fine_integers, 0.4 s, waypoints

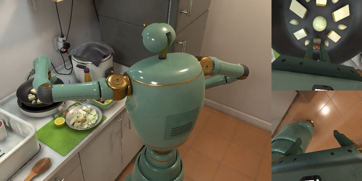R 182 -321 711, 0 0 -100, 0 -100 0, 110. L 434 536 954, -1 0 -100, 53 -85 0, 22. Base. Camera -798 551 1869, 71 -33 -61, -41 -91 1
18196,-32057,71082,31413,-9,-12,11000,43412,53607,95432,-30192,-8635,121,2162,0,0,0

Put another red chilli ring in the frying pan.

18195,-32075,71079,31414,-9,-4,11000,42799,50187,100323,-30675,-6769,63,2561,-1,8,0
